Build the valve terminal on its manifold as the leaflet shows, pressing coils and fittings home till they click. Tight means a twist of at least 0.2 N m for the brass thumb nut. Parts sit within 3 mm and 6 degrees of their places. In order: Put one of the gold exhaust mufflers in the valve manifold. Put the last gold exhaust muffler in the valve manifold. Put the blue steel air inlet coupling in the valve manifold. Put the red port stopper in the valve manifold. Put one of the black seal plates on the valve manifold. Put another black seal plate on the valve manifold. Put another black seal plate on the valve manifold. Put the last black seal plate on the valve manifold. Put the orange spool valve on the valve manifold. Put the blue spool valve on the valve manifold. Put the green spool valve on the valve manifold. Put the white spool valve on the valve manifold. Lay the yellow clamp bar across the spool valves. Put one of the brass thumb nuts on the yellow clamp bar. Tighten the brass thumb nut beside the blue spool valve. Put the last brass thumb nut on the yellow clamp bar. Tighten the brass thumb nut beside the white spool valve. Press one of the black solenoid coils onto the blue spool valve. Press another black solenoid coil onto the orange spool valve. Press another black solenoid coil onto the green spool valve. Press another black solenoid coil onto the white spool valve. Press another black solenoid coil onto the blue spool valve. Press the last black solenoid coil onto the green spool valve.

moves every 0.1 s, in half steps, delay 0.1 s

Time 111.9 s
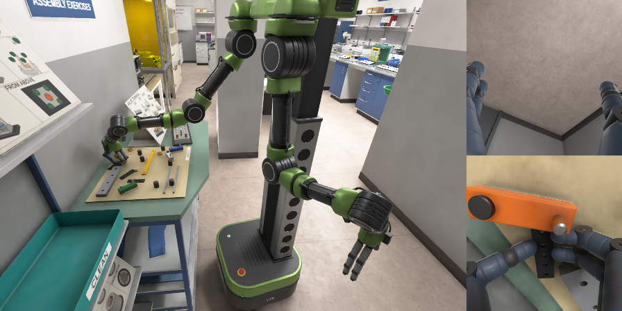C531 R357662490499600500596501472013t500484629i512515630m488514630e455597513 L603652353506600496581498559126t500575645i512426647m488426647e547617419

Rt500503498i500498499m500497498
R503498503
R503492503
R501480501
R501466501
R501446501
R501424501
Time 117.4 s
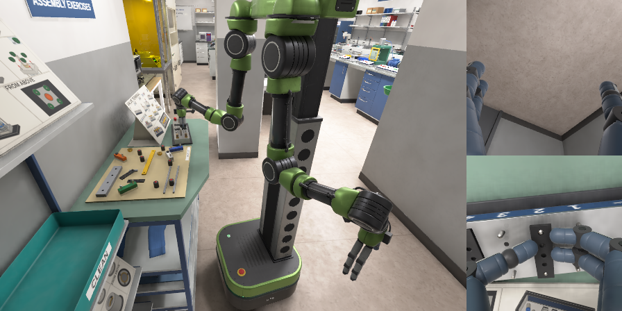C531 R423653585502600494527494404012t500485628i512514630m488514630e503617536 L603652353506600496581498559126t500575645i512426647m488426647e547617419

R500504500
hold
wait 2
Rt500502499i500499500m500499500
Rt500501500i500501500m500499500
Rt500498500i500502500m500502500
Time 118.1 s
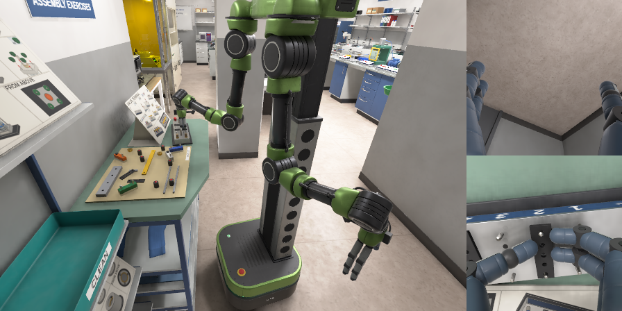C531 R423654585502600494527494404012t500485628i512514630m488514631e503617536 L603652353506600496581498559126t500575645i512426647m488426647e547617419

Rt500497500i500503500m500503500
hold
hold
Ri500503500
hold
R503492500
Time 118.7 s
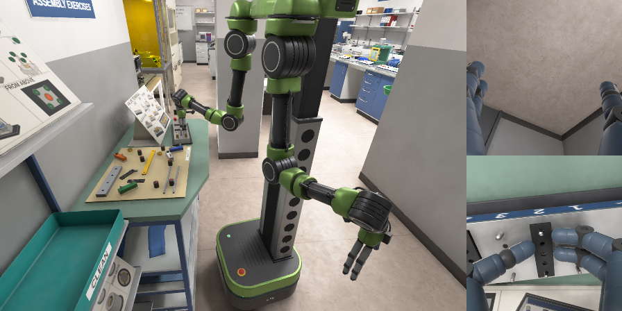C531 R423654585502600494527494404018t500482628i512517630m488517631e503617536 L603652353506600496581498559126t500575645i512426647m488426647e547617419

R503480500i500502501
R501458501m500501500
R501434501t500499501i500500501
R496420487500498500500
R486416460501492499500m500501500
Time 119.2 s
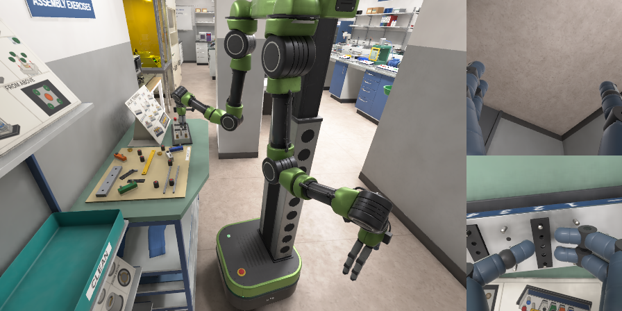C531 R423646585501600495527494404020t500481629i512519631m488518631e501617537 L603652353506600496581498559126t500575645i512426647m488426647e547617419

R475430426503486497500
R463452398503480497500
R456474377503476497500
R454486368504476499500
R454492366504476499500
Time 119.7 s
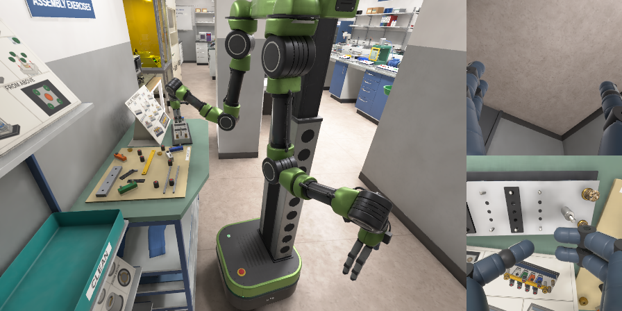C531 R417635566503600498538496408020t500481629i512518631m488518631e497616535 L603652353506600496581498559126t500575645i512426647m488426647e547617419

R454494366503476500500
R454496366503474500500
R454498366503474500500
R454500366503476500500
R454502366503476500500
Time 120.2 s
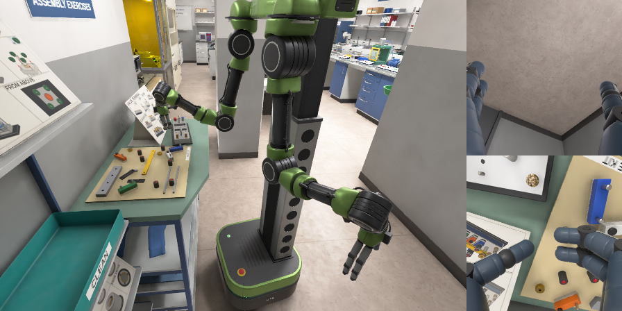C531 R406634538504600502554500416020t500481629i512518631m488518631e490615530 L603652353506600496581498559126t500575645i512426647m488426647e547617419

R454502366503476500500
R454504366503474500500
R455506367504474501500
R455508367504476501500
R455510367504476501500
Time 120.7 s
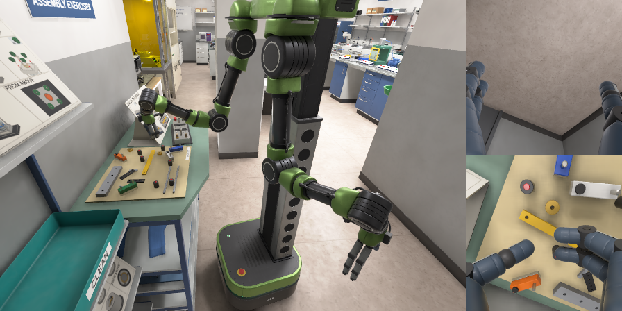C531 R396635510504600507568502427020t500481629i512518631m488518631e480611520 L603652353506600496581498559126t500575645i512426647m488426647e547617419

R455512367503476503500
R454518368503474503500
R455524370501474501500
R461536381501476501500
R468550402501478501500
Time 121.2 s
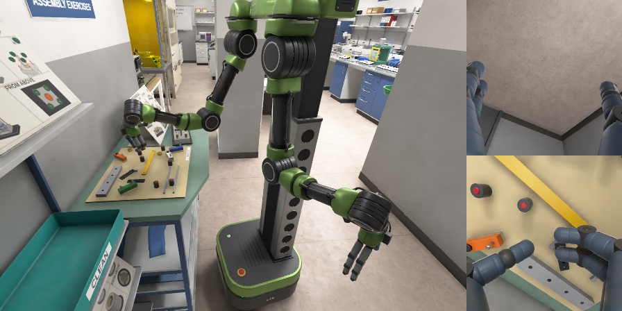C531 R386639482501599511580505441020t500481629i512518631m488518631e470604508 L603652353506600496581498559126t500575645i512426647m488426647e547617419

R477548432501484501500
R487532465500490503500
hold
hold
hold
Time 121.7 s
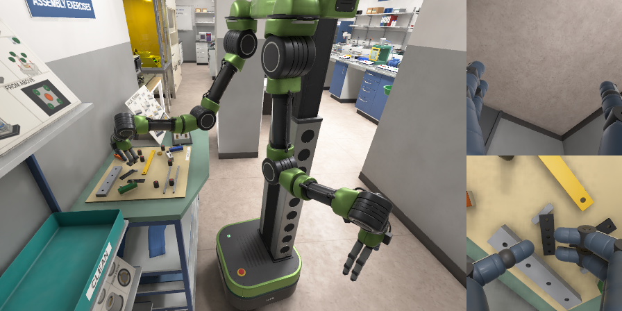C531 R382646470500599512585507448020t500481629i512518631m488518631e468602503 L603652353506600496581498559126t500575645i512426647m488426647e547617419

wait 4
R501498504
hold
hold
hold
R501526501503500500500t500496500i500504500m500504500
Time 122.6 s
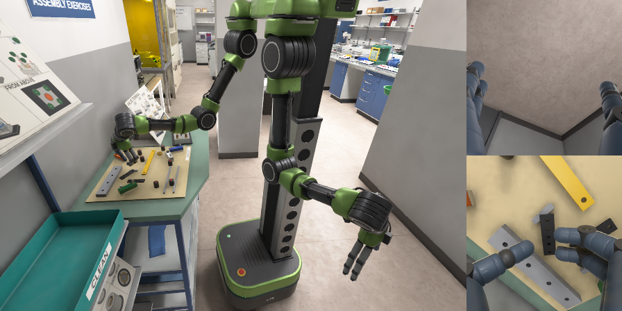C531 R382646470499599512585507448020t500481629i512518631m488518631e468602504 L603652353506600496581498559126t500575645i512426647m488426647e547617419

R503552500504500499500
R503562500
R501554501503500500500
R501540501
R501530501
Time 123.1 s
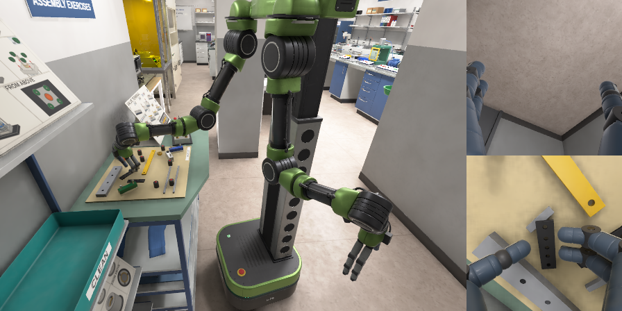C531 R382657470500599514585508448028t500477629i512522631m488522631e468602503 L603652353506600496581498559126t500575645i512426647m488426647e547617419

R501522501
R501514501
R500508503
hold
hold
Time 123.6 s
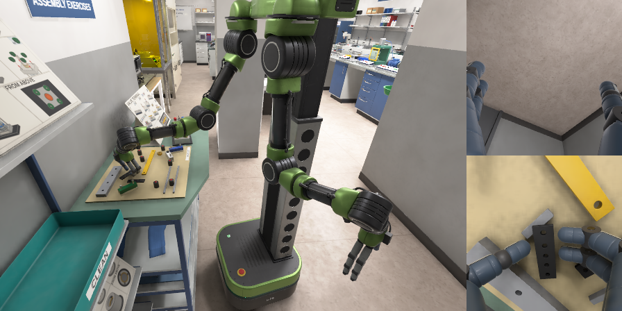C531 R382660470500599514585508448028t500477629i512522631m488522631e468602503 L603652353506600496581498559126t500575645i512426647m488426647e547617419

hold
Rt500504500i500495500m500495500
Rt500505500
Rt500505500i500495500m500495500
Rt500505500i500495499m500494499
Rt500505500i500495500m500494500
Rt500505500i500495500m500495500
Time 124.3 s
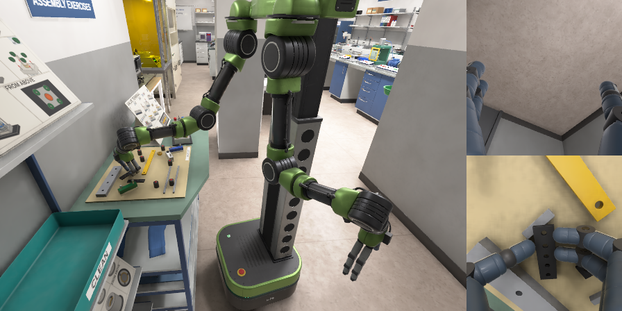C531 R382660470500599514585508448015t500483629i512516631m488516631e468602503 L603652353506600496581498559126t500575645i512426647m488426647e547617419

Rt500505500i500495500m500499500
Rt500501500i500499499m500499499
Rt500502498i500497498m500497498
Rt500503497i500496497m500496498
R503500503
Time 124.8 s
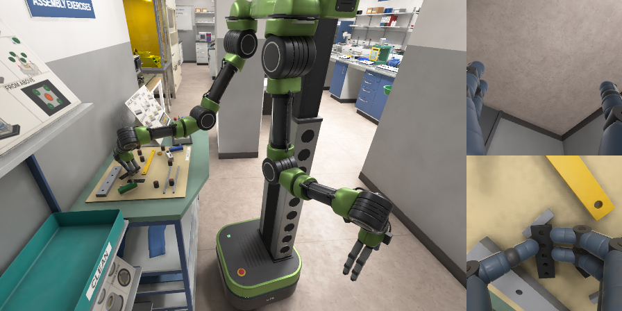C531 R382660470500599514585508448012t500485629i512514631m488514631e468602503 L603652353506600496581498559126t500575645i512426647m488426647e547617419

R503494503i500497498
R503486503
R501472501
R501458501
R501436501
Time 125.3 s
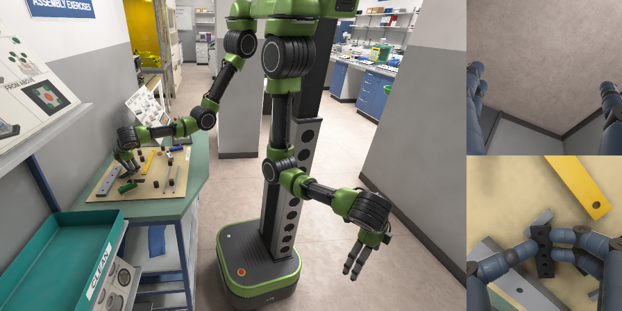C531 R382658470500599514585508448012t500485629i512514631m488514631e468602503 L603652353506600496581498559126t500575645i512426647m488426647e547617419

R503416508500502500500
R511410537499508499500
R523416574496516499500
R532436606496520499500
R537454625496522499500
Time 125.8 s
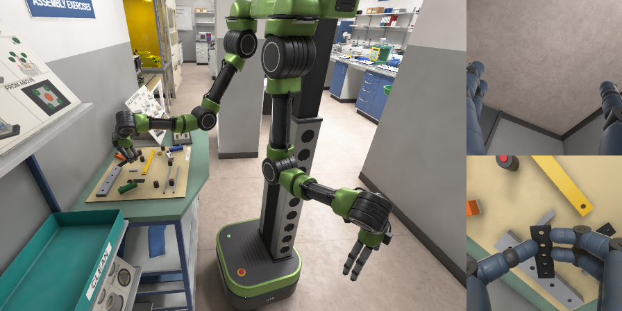C531 R384641477500599512582507444012t500485629i512514631m488514631e470605507 L603653353506600496581498559126t500575645i512426647m488426647e547617419

R541470632496522499500
R541478634494524497500
R542484636496524499500
R542488636496524499500
R544490634496522499500
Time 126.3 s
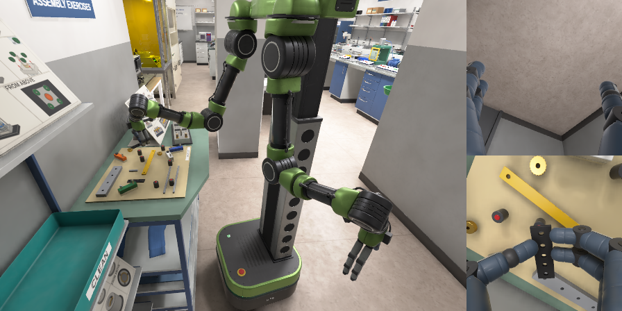C531 R392635504503600508572504431012t500485629i512514631m488514631e479611520 L603652353506600496581498559126t500575645i512426647m488426647e547617419

R544492634496522499500
R542494636496522499500
R542494636497522500500
R542496636497522500500
R544498634497522500500
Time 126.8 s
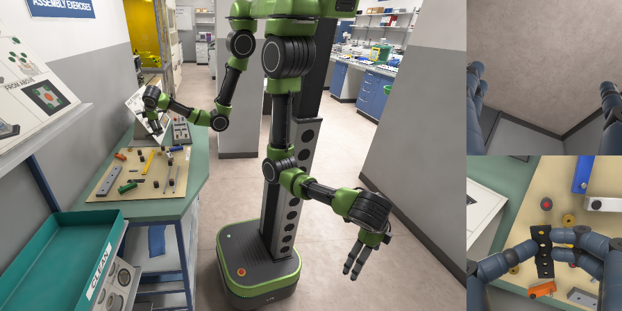C531 R401634532504600504560500420012t500485629i512514631m488514631e487614530 L603652353506600496581498559126t500575645i512426647m488426647e547617419

R544498634496522501500
R542498633496522501500
R544500634496524501500
R542502636496524501500
R544504634496522501500
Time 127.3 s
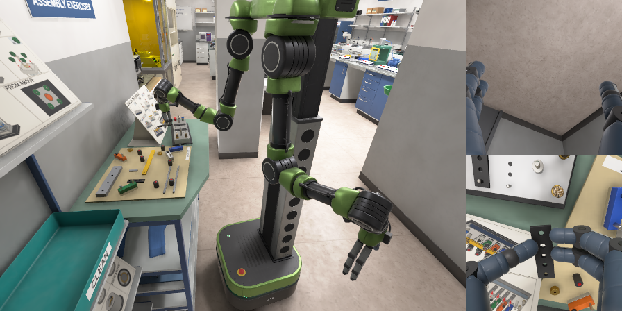C531 R410634560504600499546498411012t500485629i512514631m488514631e493616536 L603652353506600496581498559126t500575645i512426647m488426647e547617419

R544506634496522501500
R542510633497522500500
R541516629497522500500
R534536608499518501500
R525556579499514501500
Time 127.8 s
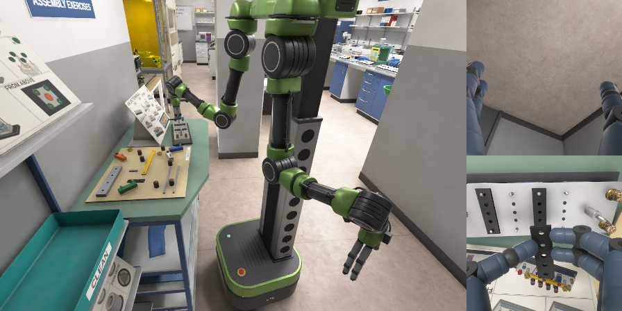C531 R418636588503600495531494405012t500485629i512514631m488514631e493615541 L603652353506600496581498559126t500575645i512426647m488426647e547617419

R517566545
R508560520
R503540506501502501500
hold
hold
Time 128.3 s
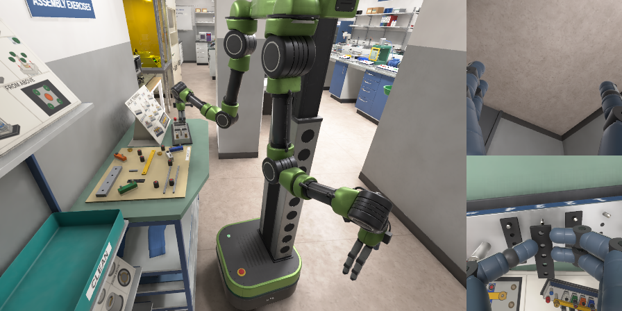C531 R421647595502600494526494404012t500485629i512514631m488514631e496616541 L603652353506600496581498559126t500575645i512426647m488426647e547617419

hold
R503500500
hold
R503502500
R504506499500500497500
R504510499
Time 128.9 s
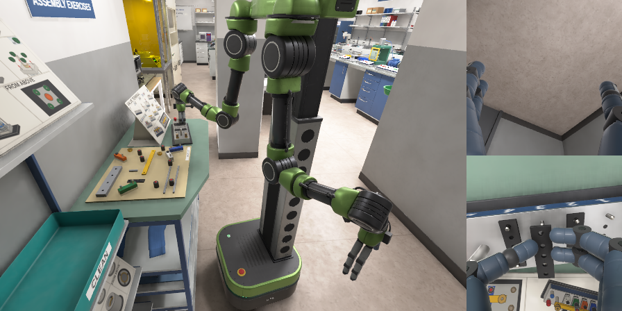C531 R421648595502600495526494404012t500485629i512514631m488514631e496616541 L603652353506600496581498559126t500575645i512426647m488426647e547617419

R504512499
R503512500
R503512500
R503512500
R501512501
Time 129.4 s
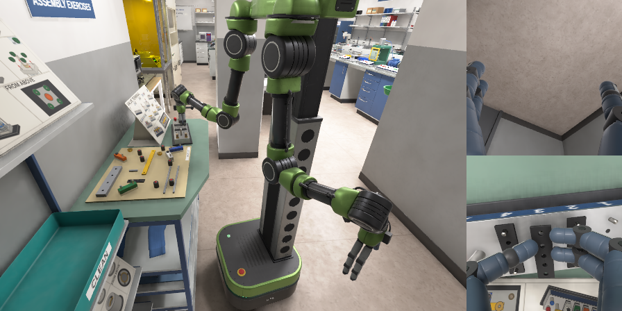C531 R421651595503600494526494404012t500485629i512514631m488514631e497616541 L603652353506600496581498559126t500575645i512426647m488426647e547617419

R501512501
R501512501
R503510500
hold
hold
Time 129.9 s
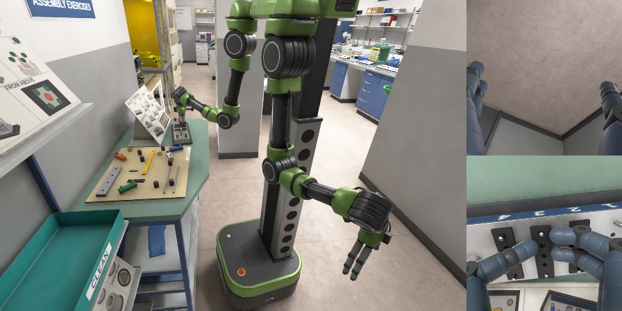C531 R421653595503600494526494404012t500485629i512514631m488514631e497616540 L603652353506600496581498559126t500575645i512426647m488426647e547617419

hold
R501500501
hold
Ri500498499m500498499
Rt500501500i500499500m500499500
Rt500499500i500501500m500501500
Rt500497500i500502500m500502500
Rt500496500i500504500m500504500
Ri500504500m500504500
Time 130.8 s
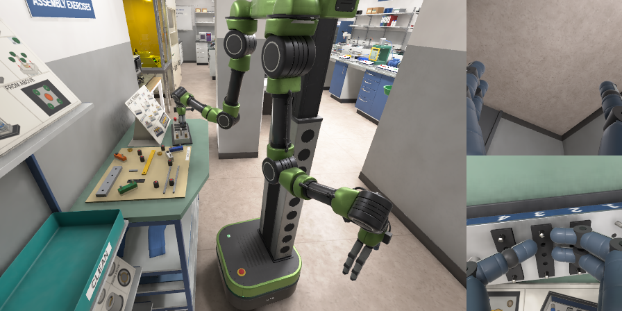C531 R421653595503600495526494404016t500483629i512516631m488516631e497616540 L603652353506600496581498559126t500575645i512426647m488426647e547617419

hold
Rt500499500
R500498500
R500486500
R500470500
R503444500
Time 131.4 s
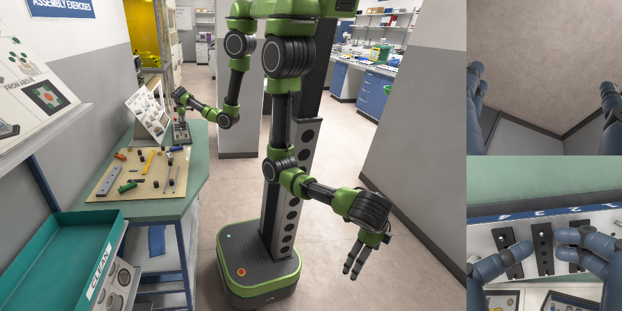C531 R421652595503600495526494404021t500481629i512519631m488519631e497616541 L603652353506600496581498559126t500575645i512426647m488426647e547617419

R501424499500502500500
R499420484500512500500
R493430467500526500500
R489452441500542500500
R482470419501556501500
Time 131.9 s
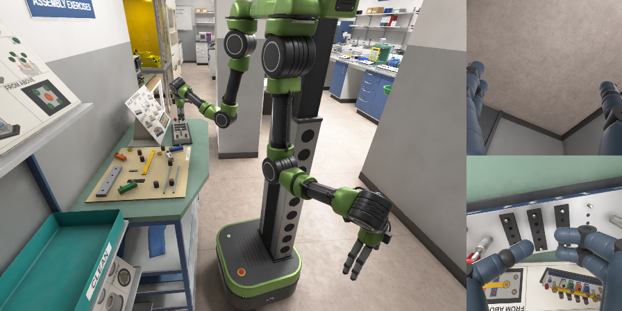C531 R420637590502600495514494401021t500481629i512519631m488519631e493615542 L603652353506600496581498559126t500575645i512426647m488426647e547617419

R480482404501564507500
R479488397501568518500
R483492401500566534500
R487496411499560547500
R490496417494556557500
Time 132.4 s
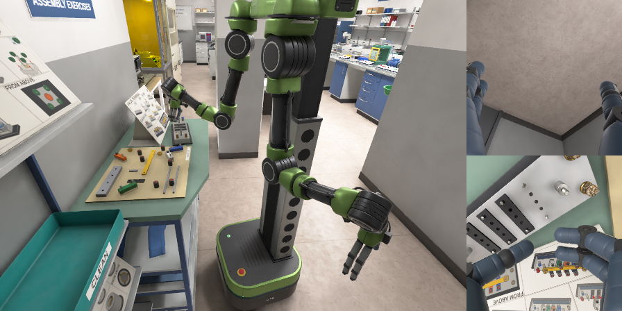C531 R415635570483599499469493405021t500481629i512519631m488519631e495616537 L603652353506600496581498559126t500575645i512426647m488426647e547617419

R490498417489554559500
R487498414479554558500
R485500411470554555500
R483500407462554549500
R483500404455552542500
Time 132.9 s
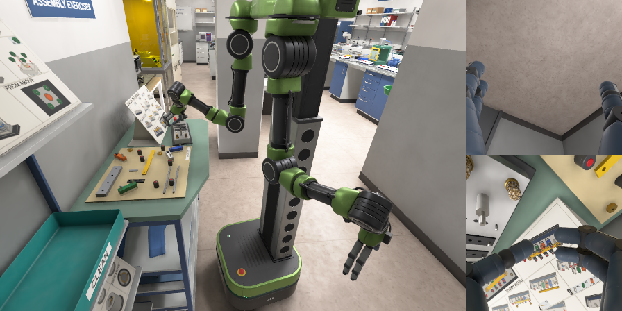C531 R411634551445583500443463427021t500481629i512519631m488519631e510618533 L603652353506600496581498559126t500575645i512426647m488426647e547617419

R480500401448552535500
R479502397442552530500
R478502392438550520500
R476502391435550511500
R475502390434550501500
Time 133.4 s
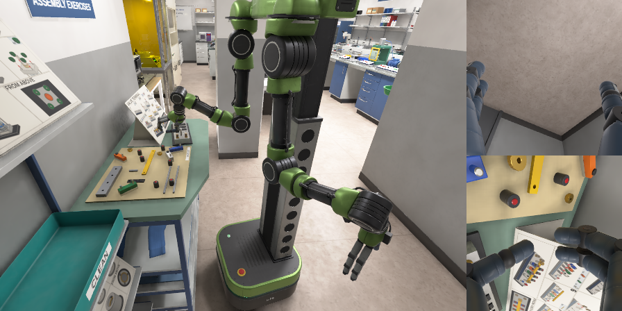C531 R406634529428569495434430473021t500481629i512519631m488519631e513617533 L603652353506600496581498559126t500575645i512426647m488426647e547617419

R475504390434550493500
R473504388436550484500
R473502388438548477500
R473502391443550469500
R473502394449550460500
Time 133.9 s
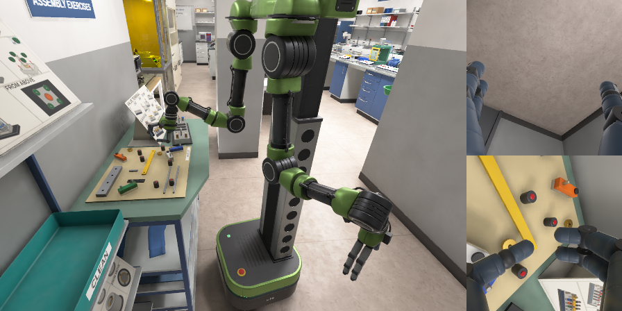C531 R401635506433573490428438530021t500481629i512519631m488519631e503617531 L603652353506600496581498559126t500575645i512426647m488426647e547617419

R472502398456550453500
R473502402463550446500
R473502408473552442500
R475504415483550438500
R476504419493548436500
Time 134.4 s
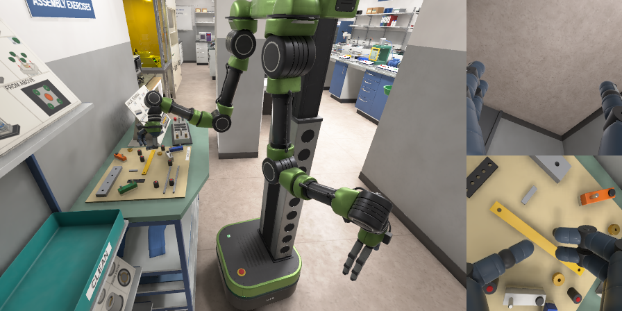C531 R396637485461592491431477568021t500481629i512519631m488519631e482613525 L603652353506600496581498559126t500575645i512426647m488426647e547617419

R479504425500548435500
R479506422504550442500
R479510419506556452500
R479518411503562469500
R479526408499566484500
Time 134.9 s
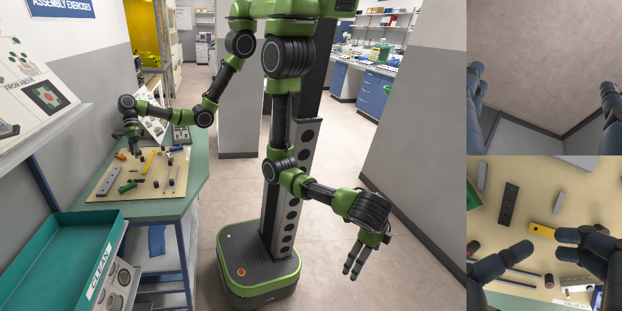C531 R391640468498600501458499591021t500481629i512519631m488519631e463603514 L603652353506600496581498559126t500575645i512426647m488426647e547617419

R483538418499564496500
R486544438497556500500
R493534465497538503500
R497520486
hold
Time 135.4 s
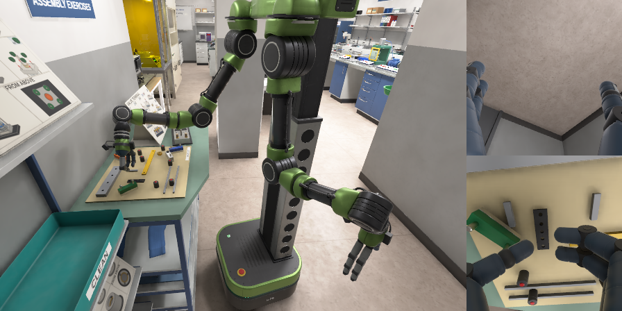C531 R389647455501600500491500600021t500481629i512519631m488519631e464602510 L603652353506600496581498559126t500575645i512426647m488426647e547617419

hold
hold
R497504500t500496500i500503500m500503500
R494514497
R494536497t500497500
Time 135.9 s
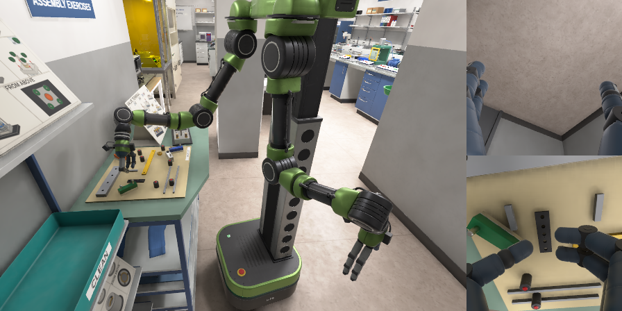C531 R388648455500600500492500600025t500478629i512520631m488520631e464602510 L603652353506600496581498559126t500575645i512426647m488426647e547617419

R496556499
R499562501
R500554503
R503540503
R503530503
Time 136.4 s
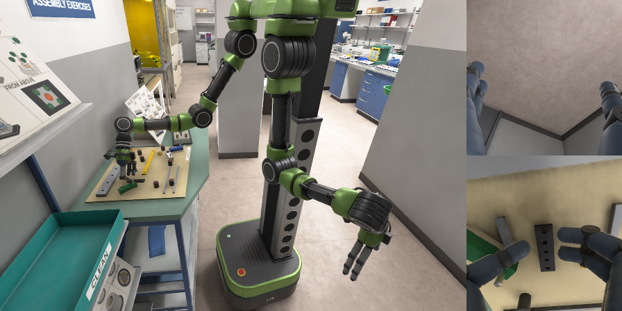C531 R388659455500600500492500600027t500477629i512522631m488521631e464602510 L603652353506600496581498559126t500575645i512426647m488426647e547617419

R501522501
R501514501
hold
hold
hold
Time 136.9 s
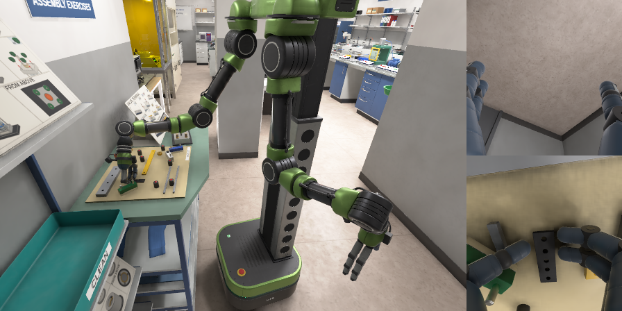C531 R388662455500600500492500600027t500477629i512522631m488522631e464602510 L603652353506600496581498559126t500575645i512426647m488426647e547617419

Rt500505500i500495499m500494499
hold
Ri500495500
Rt500504500i500495500m500495500
Rt500504500i500495500m500495500
Rt500504500i500495500m500498500
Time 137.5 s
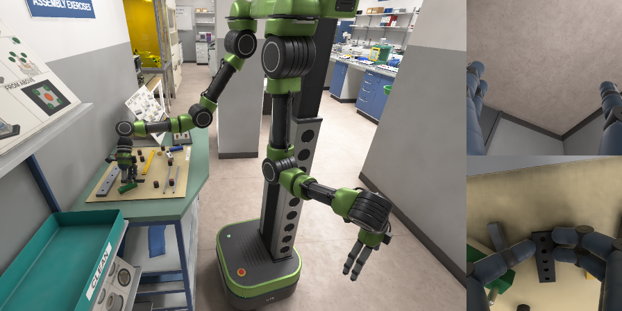C531 R388662455500600500492500600015t500483629i512515631m488515631e464602510 L603652353506600496581498559126t500575645i512426647m488426647e547617419

Rt500501500i500499500
Rt500502499i500499499m500499499
R501500501
R501494501t500503499i500497499m500497499
R501486501i500497499
R503474503
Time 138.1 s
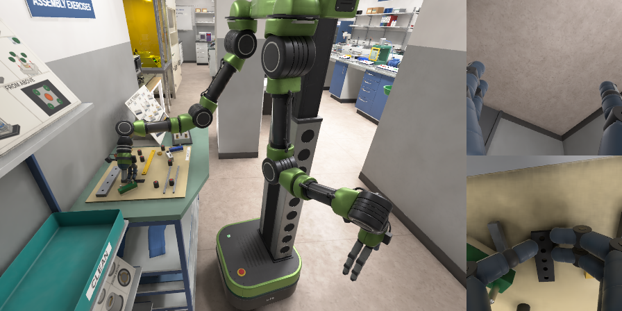C531 R388661455500600500492500600012t500485629i512514631m488514631e464602510 L603652353506600496581498559126t500575645i512426647m488426647e547617419

R501460504
R500444503
R500434503
R501430501
R501444501
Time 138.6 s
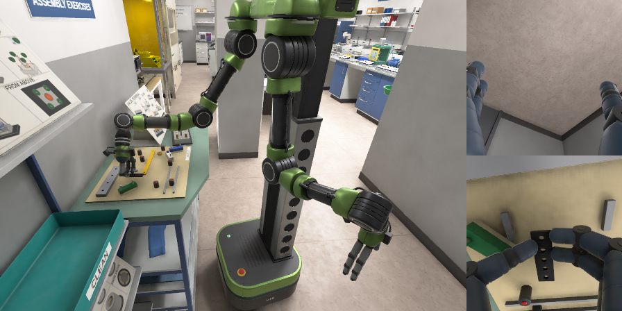C531 R388650455500600500492500600012t500485629i512514631m488514631e464602510 L603652353506600496581498559126t500575645i512426647m488426647e547617419

R501464501
hold
hold
hold
hold
hold
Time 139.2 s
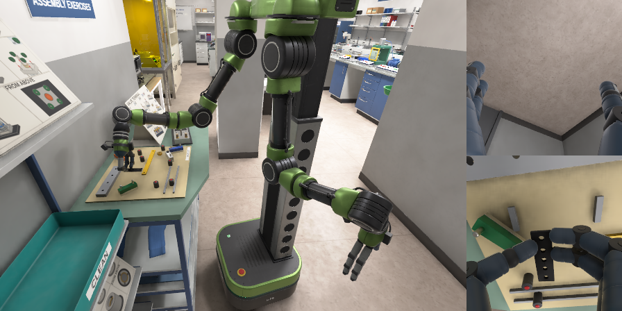C531 R388646455500600500492500600012t500485629i512514631m488514631e463601510 L603652353506600496581498559126t500575645i512426647m488426647e547617419

L501494501
R500500503e500490500 L501488501e500490500
Re500482500 L501482501e500482500
Re501474501 L501476501e499474501
R503502503e503470500 L501470504e499470501
Re503466500 L501464504e499464501
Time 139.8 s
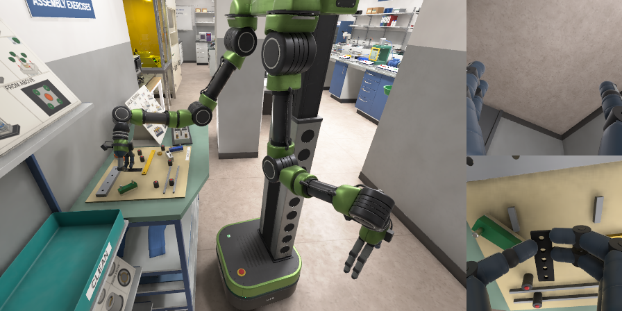C531 R388646455500600500492500600012t500485629i512514631m488514631e463598510 L603649353506600496581498559126t500575645i512426647m488426647e547613419

Re503460500 L500460503e500460500
Re500456500 L501456501e500456500
Re500452500 L501452501e500452500
Re499448499 L501448501e500448500
Re499444499 L501444501e500446500
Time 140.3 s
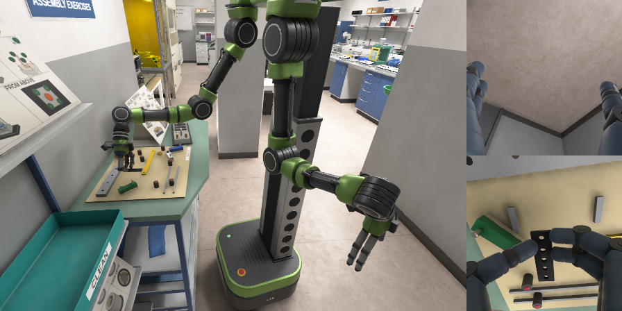C531 R388647455500600500492500600012t500485629i512514631m488514631e464589510 L603639353506600496581498559126t500575645i512426647m488426647e547604419

Re496442499 L501442501e500446500
Re494442497 L503442503e500446500
Re493442496 L501442504e500446500
Re493440496 L501444504e500446500
Rt500504498e490438496 L500446503e500446500
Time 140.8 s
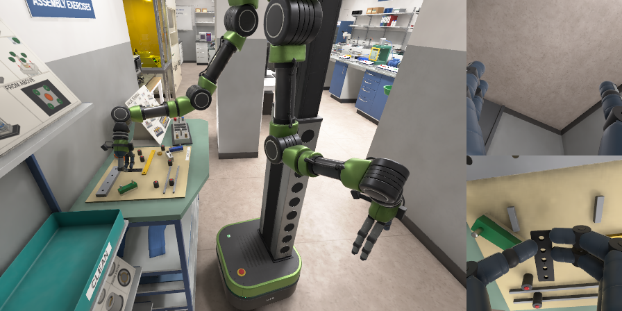C531 R388646455500600500492500600012t500485629i512514631m488514631e463577510 L603627353506600496581498559126t500575645i512426647m488426647e547593419

Re489436494 L501448501e500446500
Re486436491 L501450501e499446501
Re484440493 L501454501e500452500
R501496501e484446493 L501458501e499458501
Re487452493 L501464504e500464500
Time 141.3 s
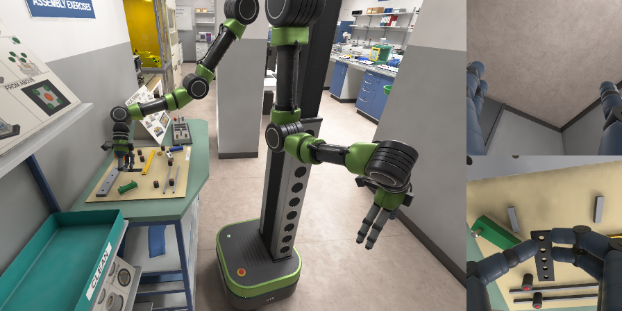C531 R388647455500600500492500600012t500485629i512514631m488514631e460564508 L603617353506600496581498559126t500575645i512426647m488426647e547582419

Re487460493 L501470504e500470500
Re489466494 L501476504e500476500
R500496503 L501482501e500484500
L501488501
hold
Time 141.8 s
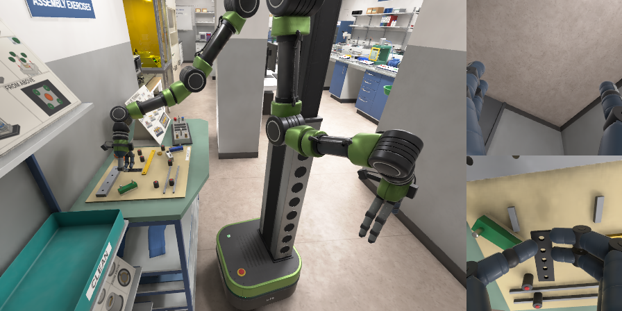C531 R388646455500600500492500600012t500485629i512514631m488514631e458557507 L603613353506600496581498559126t500575645i512426647m488426647e547577419

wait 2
R503498503
hold
R503492503
R503484506
R504476516
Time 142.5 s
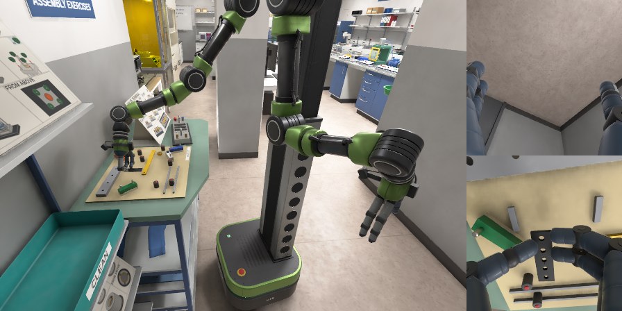C531 R388645455500600500492500600012t500485629i512514631m488514631e459558508 L603613353506600496581498559126t500575645i512426647m488426647e547577419

R508470528500498500500
R513464552
R521462578503496500500
R525464605503496500500
R531470622503494500500t500504497i500498500
